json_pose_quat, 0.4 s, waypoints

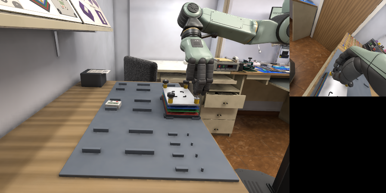R 474 170 116, -2 3 -100, -18 98 3, 16, tips 19 39 148, 31 75 150, 8 73 150, -13 51 67. Base. Camera 570 716 281, 14 -92 -36, -99 -16 3
{"arm": {"position": [0.474, 0.170, 0.116], "rotation": [0.008, 0.090, -0.996, -0.014], "gripper": 0.016, "thumb": [0.019, 0.039, 0.148], "index": [0.031, 0.075, 0.150], "middle": [0.008, 0.073, 0.150], "ring": [-0.013, 0.051, 0.067]}, "base": [0.000, 0.000, 0.000]}

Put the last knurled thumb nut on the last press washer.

{"arm": {"position": [0.474, 0.169, 0.108], "gripper": 0.002, "thumb": [0.021, 0.051, 0.145], "index": [0.029, 0.068, 0.148], "middle": [0.008, 0.068, 0.148], "ring": [-0.013, 0.052, 0.067]}}
